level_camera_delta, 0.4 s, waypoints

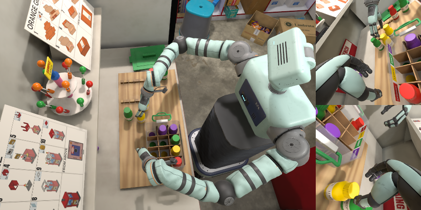R -74 956 438, -25 96 8, -32 -1 -95, 47, tips 13 9 104, 18 69 105, 3 69 105. L -39 895 182, 0 100 0, 62 0 -78, 40, tips 12 -13 105, 18 -65 106, 4 -66 105. Base. Camera 1109, 1 90 44, 100 -1 0

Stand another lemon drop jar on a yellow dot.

R495516503501494502501t499500500i500500500m500500500 L500500500500500500501t500501500i500500500m500500500
